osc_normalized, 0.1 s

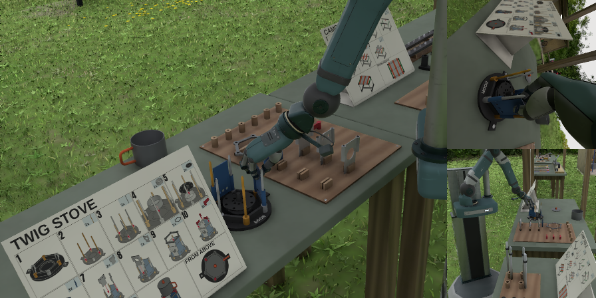R 25 539 93, 34 27 -90, -54 84 5, 0, tips 14 40 124, 21 53 125, 4 53 125. Base. Camera -965 260 737, 82 30 -49, 29 -95 -10

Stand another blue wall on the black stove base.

[0.000, 0.000, 0.000, 0.000, 0.000, 0.000, 1.00, 0.000, -0.017, 0.001, 0.001, 0.016, 0.001, 0.000, 0.013, 0.000, 0.000, 0.000, 0.000]
